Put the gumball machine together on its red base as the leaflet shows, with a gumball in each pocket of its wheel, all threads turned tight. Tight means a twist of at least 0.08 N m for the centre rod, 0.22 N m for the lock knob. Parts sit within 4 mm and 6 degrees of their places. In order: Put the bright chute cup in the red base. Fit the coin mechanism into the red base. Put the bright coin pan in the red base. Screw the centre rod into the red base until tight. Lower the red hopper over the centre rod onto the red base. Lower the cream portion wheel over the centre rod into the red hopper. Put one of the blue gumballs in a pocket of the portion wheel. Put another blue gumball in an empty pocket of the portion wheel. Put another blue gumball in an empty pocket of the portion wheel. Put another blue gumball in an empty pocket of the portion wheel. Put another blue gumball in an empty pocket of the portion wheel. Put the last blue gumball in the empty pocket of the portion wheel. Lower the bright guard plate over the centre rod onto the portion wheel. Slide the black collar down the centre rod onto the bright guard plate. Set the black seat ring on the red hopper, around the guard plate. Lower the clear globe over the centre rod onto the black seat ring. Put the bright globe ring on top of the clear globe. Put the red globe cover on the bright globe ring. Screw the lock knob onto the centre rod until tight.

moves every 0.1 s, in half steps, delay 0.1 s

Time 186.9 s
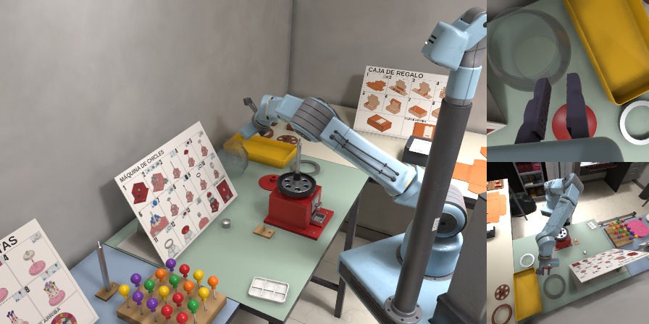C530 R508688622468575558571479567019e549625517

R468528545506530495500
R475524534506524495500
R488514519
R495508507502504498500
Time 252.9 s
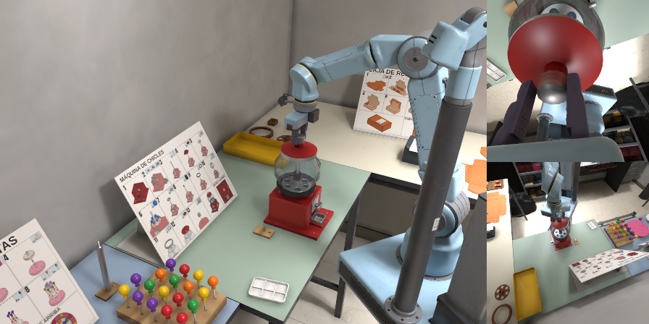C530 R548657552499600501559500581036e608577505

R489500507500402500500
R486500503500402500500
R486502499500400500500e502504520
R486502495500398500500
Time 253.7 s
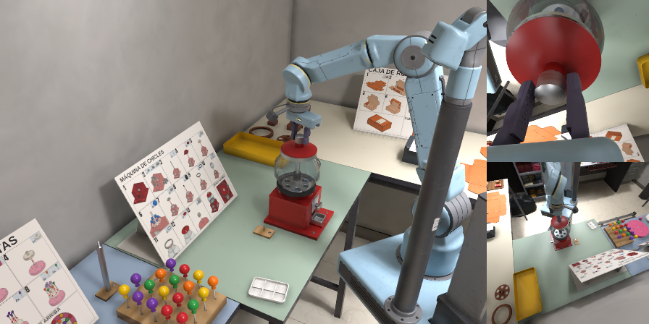C530 R542657551499600500424499565036e608579511

R497500486502396500500
R499500486502396500500
R503498486500396498500
R505500488500396498500
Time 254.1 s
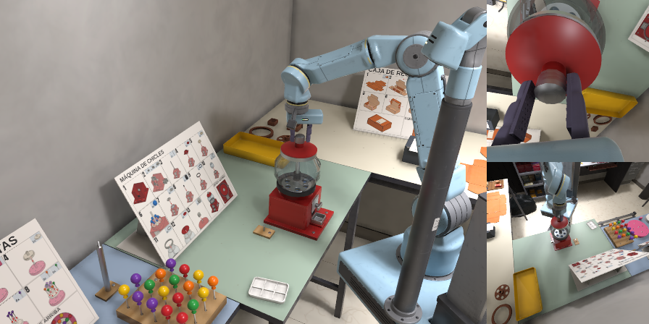C530 R542657548499600500400499490036e609579512

R507500487500396500500
R511500489500396500500
R511500491500398500500
R511500493500400500500
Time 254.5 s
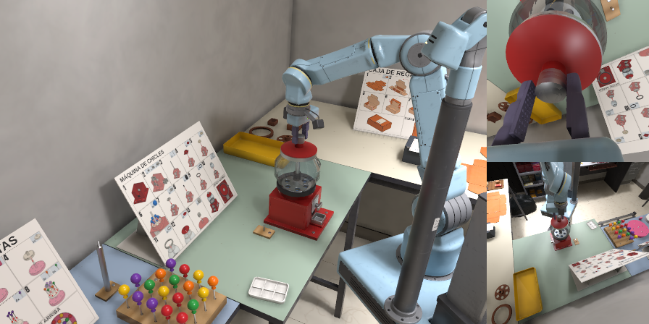C530 R543657546500600500438500422036e612578513

R514500495500402500500
R514500499500402500500
R514500503500400500500e517500509
R512500505500400500500e517500511
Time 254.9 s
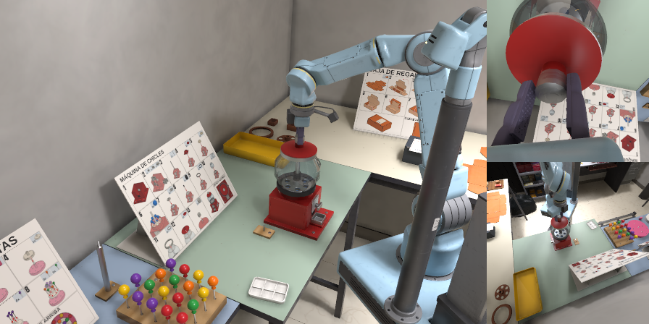C530 R546657545500600500509500400036e615577513

R513500507500400500500e515500509
R511500509500400500500e515500511
R509500511500400500500e513502515
R507500513500400500500e514504519
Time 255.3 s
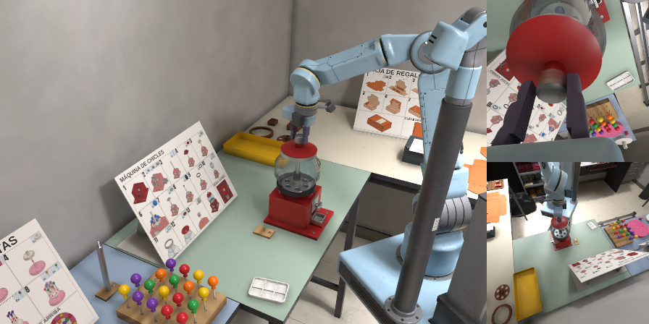C530 R549657546501600501575500434036e618578515

R501500514500398500500
R497500514500406500464
R497500508500444500500
R498500504500482500500
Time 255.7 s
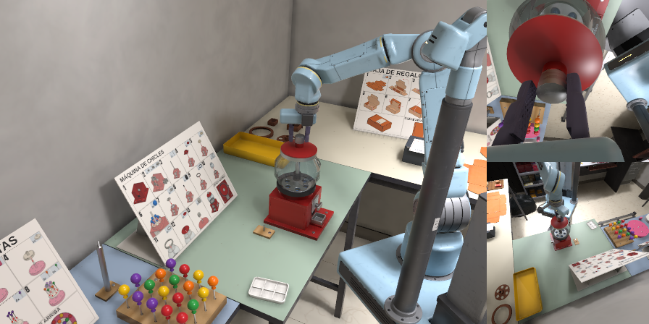C530 R549657549500600501600500504033e620579520

hold
R498500500500512500500
R497500494500550500500
R497500490500588500500
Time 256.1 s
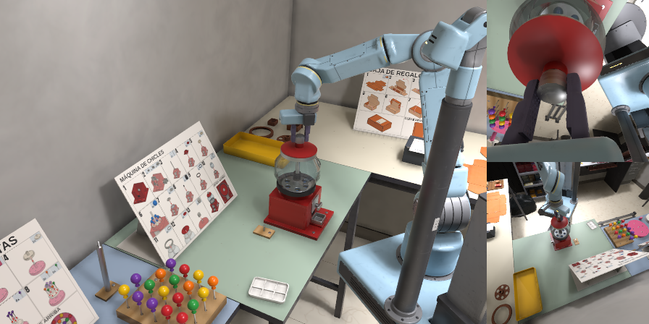C530 R549657549500600501600500509029e621579520

R495500488500602500500
R493500491500602500500
R491500491502602500500
R489500493502602500500
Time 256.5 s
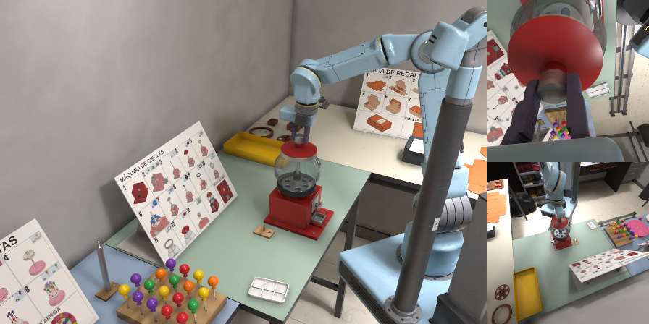C530 R549657547501600501582500443029e618578516

R488500495500602500500
R486500497500604502500
R486500499502602500500
R486500501500602500500
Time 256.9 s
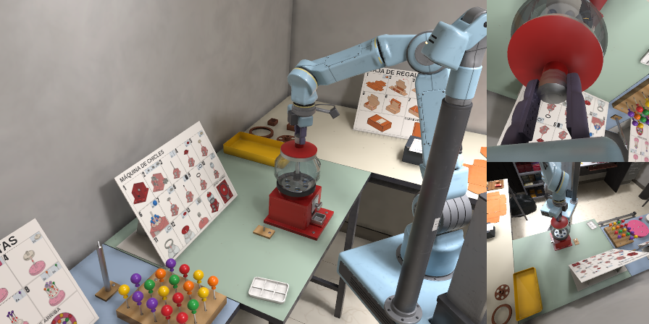C530 R546657545501600500519500402029e615578513

R486500505500602500500
R487500507502604500500
R489500509502602500500
R491500511500604500500
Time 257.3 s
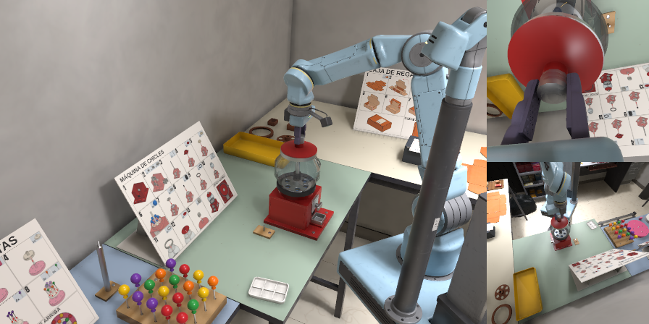C530 R544657546501600500445500416029e612578512

R491500513500606500500
R493500513502606500500e492502503
R497500514502608500500
R499500514500606500500
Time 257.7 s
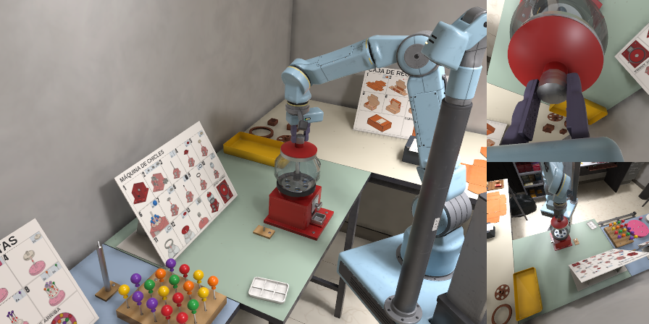C530 R542657548500600500402500480029e610578512

R501500514500608500500
R505500514500606502500
R507500511500608502500
R509500509500606500500
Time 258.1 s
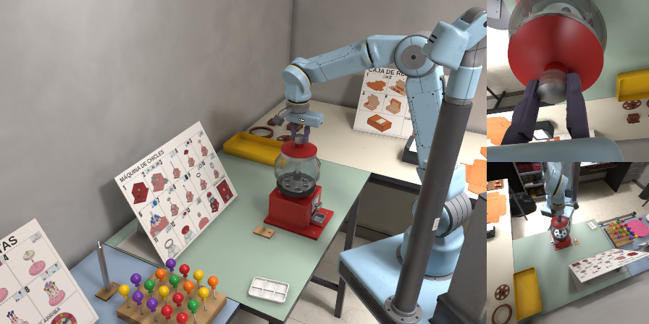C530 R543657551499600500417500556029e608578511

R509500507500604500500
R510500505500604502500
R510500503502602502500
R512500501502602500500
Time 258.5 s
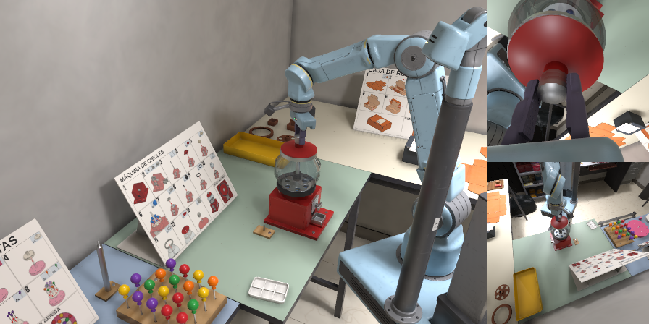C530 R545657552499600500483500599029e608578509

R510500499500598500500
R510500497500588500500
R504500498502554500500
hold
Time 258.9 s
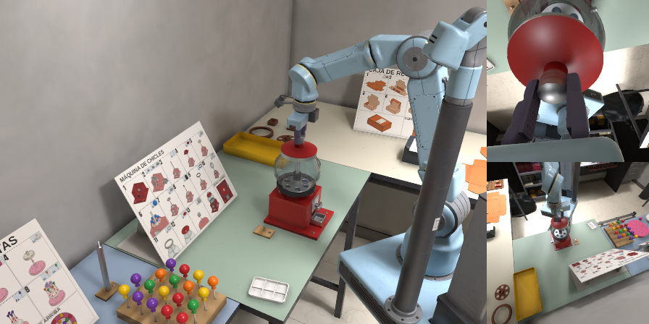C530 R548657552499600500554500584029e608577506

R500500502500502500500
hold
hold
R498500502500500500510
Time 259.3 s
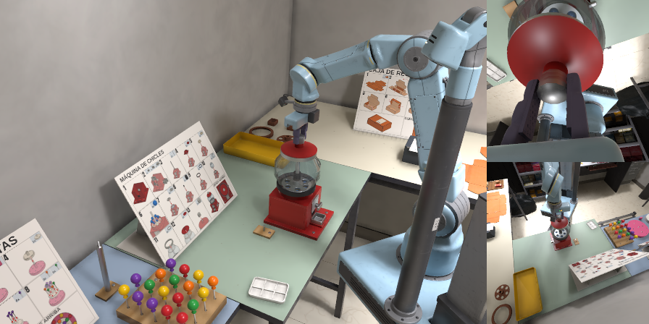C530 R548657552499600500561500579029e608577505

R498500502500500500506
hold
R500500498500498500500
R500500498500488500500
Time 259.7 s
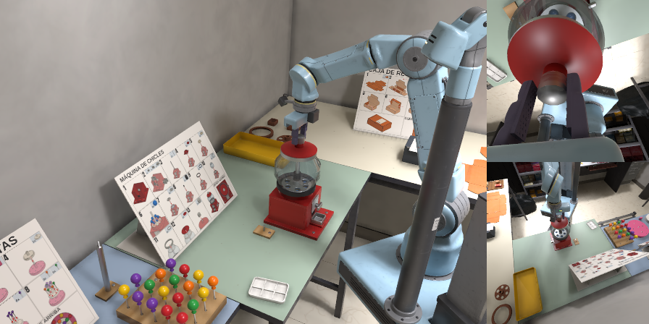C530 R548657552499600501561500579035e608577506

R494500505500452500500
R491500507500416500500
R489500507500402500500
R486500503500400500500
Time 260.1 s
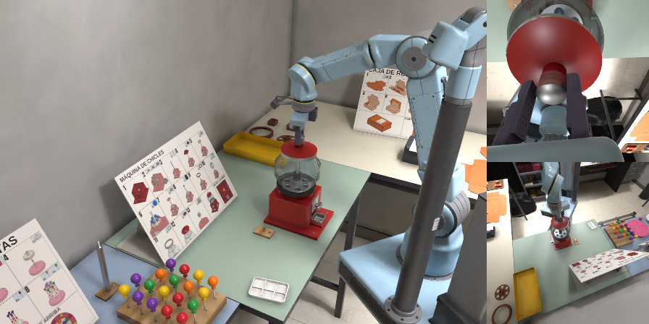C530 R546657553499600500521500598035e608577507

R486500499500398500500
R486500495500394500500e502504518
R487500491500392500500e503504516
R489500491500394500500e503504512
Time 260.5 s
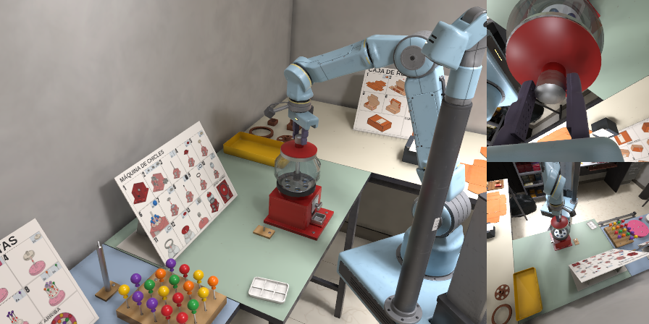C530 R543657552499600500446499584035e608578510

R491500489500394500500
R493500487502394500500
R497500486502396500500
R499500484500396498500
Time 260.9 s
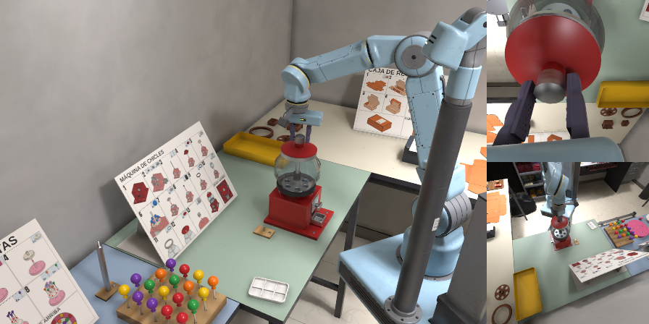C530 R542657549499600500402499518035e609579512

R503500486500396498500
R505502488500396500500
R509500487500400500500
R509500489500400500500
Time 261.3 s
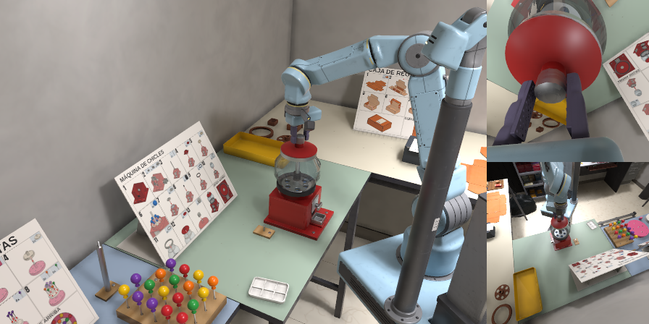C530 R542657546500600500418500442035e610578513

R511500491500400500500
R514500495500400500500
R514500497500400500500
R514500501500400500500
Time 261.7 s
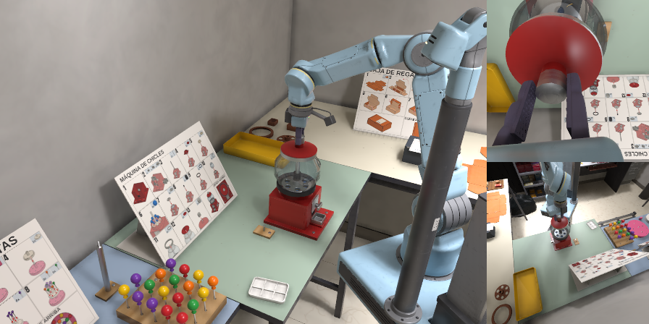C530 R545657545500600500482500402035e613578513

R512500503502402500500
R512500503502404500500e517500511
R513500507500404500500e517500515
R511500511500402500500
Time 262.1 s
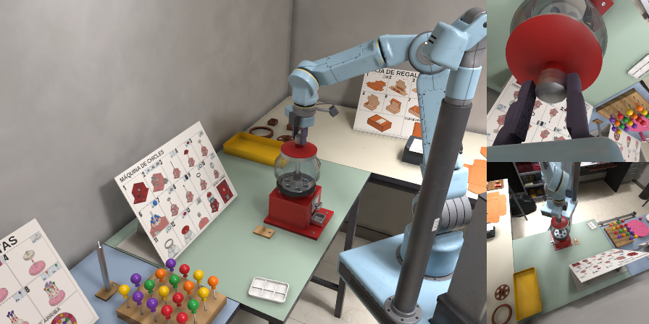C530 R548657545500600501554501416035e616578514

R509500509500400500500
R507500511500400498500
R503500514500400498500
R497500514500400500465
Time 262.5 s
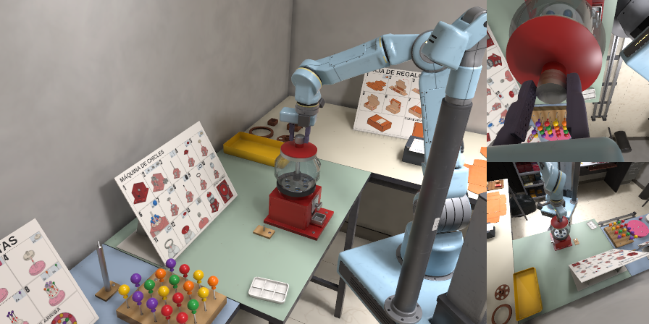C530 R549657548501600502597500476035e619578517

R497500510500432500500
R497500506500474500500
hold
R498500502500502500500
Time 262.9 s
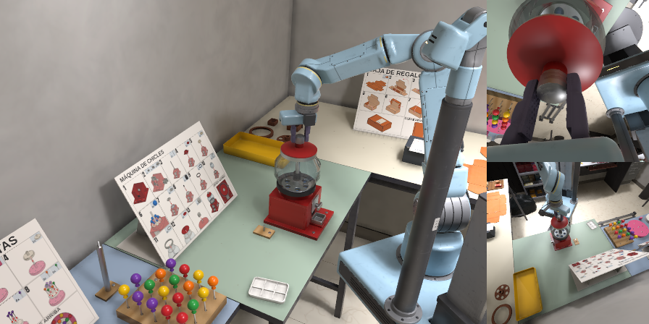C530 R549657549500600502599500517029e621579521

R498500496500536500500
R497500492500578500500
R497500490500598502500
R493500491500602502500
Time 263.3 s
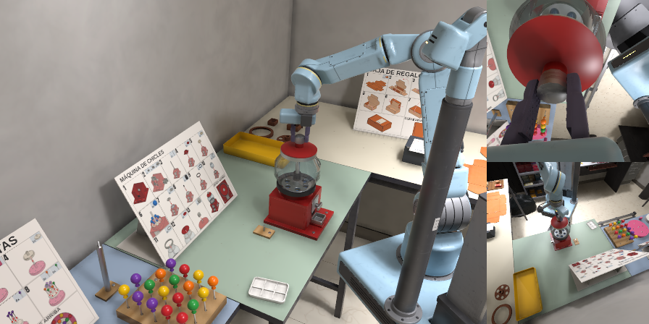C530 R549657548501600501598500480029e620578519

R491500491500604500500
R489500493500604502500
R487500493500604502500
R488500495500604500500
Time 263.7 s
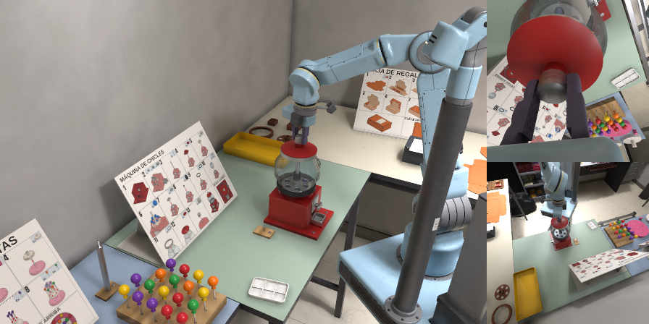C530 R548657546501600501556500417029e617578514

R486500499500602500500
R486500501502604500500
R486500503502604500500
R486500505502604500500
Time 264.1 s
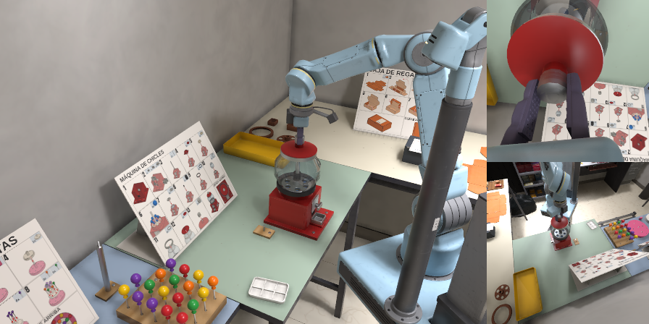C530 R545657545501600500482500402029e614578513

R489500507502604500500
R489500511502604500500e492504503
R491500511502604500500
R493500513500604500500
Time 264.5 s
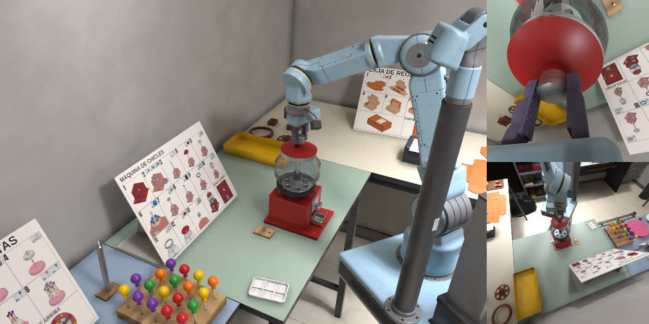C530 R543657547500600499418500443029e611578513

R495500514500606500500
R499500514500606500500
R501500514500606500500
R503500514500608500500
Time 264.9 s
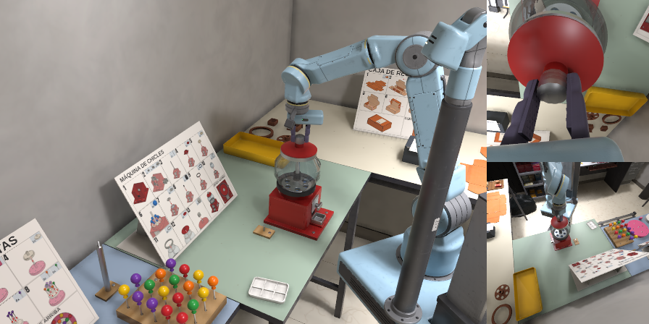C530 R542657549499600499402500518029e609579512

R505500512500608500500
R507500511500606500500
R509500509500604500500
R511500507500604500500
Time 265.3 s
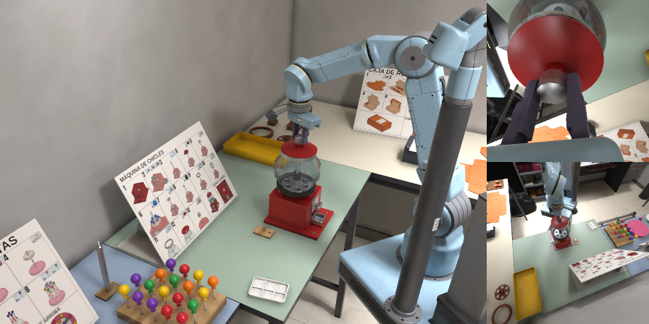C530 R544657552499600500446500584029e608578510

R510500505500594500500
R508500503500582500500
R508500501500576500500
R508500499502574500500
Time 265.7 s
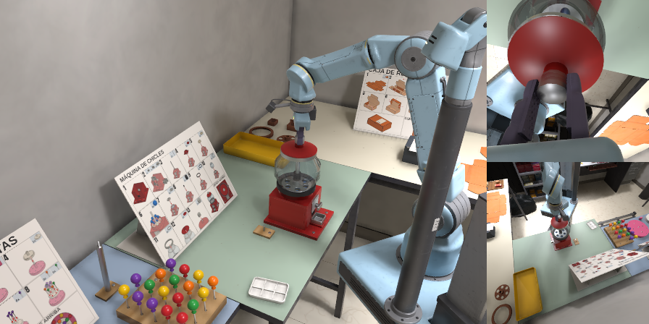C530 R546657552499600500510500600030e608578508

R508500497502574500500
R508500497500572500500
R506500497500548502500
hold
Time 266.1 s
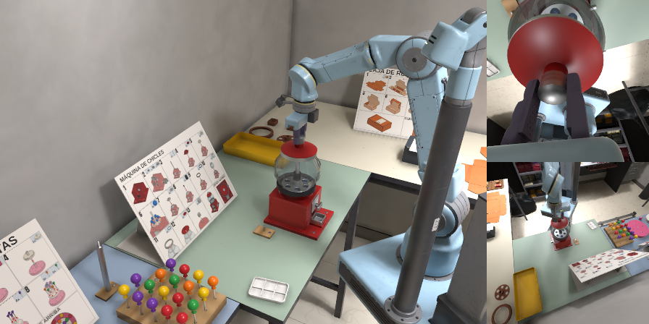C530 R548657552499600501557500582029e608577506

hold
R502500500500518500500
R504500498500530500500
R502500498500522500500
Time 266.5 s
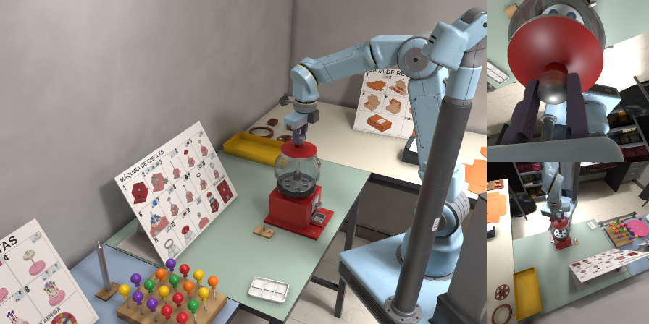C530 R548657552499600501566500575029e608577505

R500500500500510500500
hold
hold
R500500500500504500510
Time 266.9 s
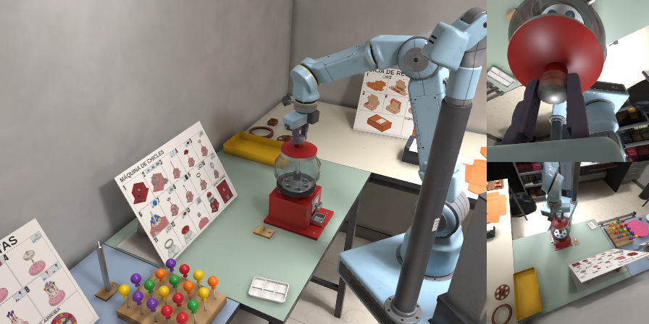C530 R548657551499600501570500571029e608577505

R500500500500502500509
hold
hold
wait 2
R500490502
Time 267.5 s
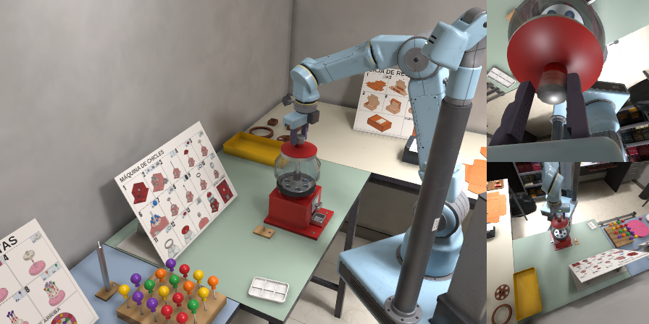C530 R548657551499600501571500571038e608577505

R502476504500500500534
R504454504
R513440507
R540446525
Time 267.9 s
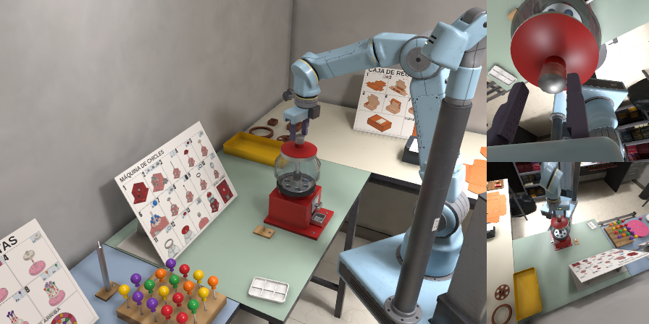C530 R549652552499600501571500571051e610576504

R574460546
R591476556
R595488558
R596496560
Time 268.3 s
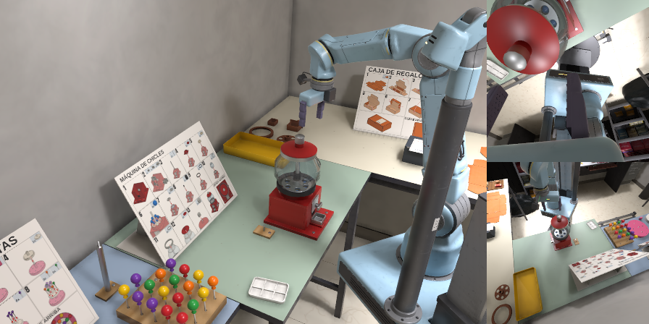C530 R563642560499600501571500571072e617575502

R595498558
R589500554
R579500549
R560500539
